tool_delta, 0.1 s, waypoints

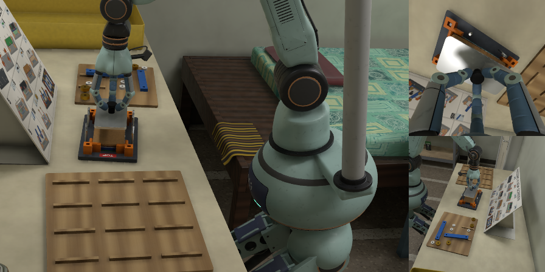R -149 732 1489, 0 100 -1, 8 -1 -100, 20, tips 0 -17 146, 16 9 146, -16 9 146. Base. Camera 837, 5 47 88, 99 -11 0

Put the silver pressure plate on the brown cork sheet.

R498496530501500500485t500513494i485491492m516490491 B500500500
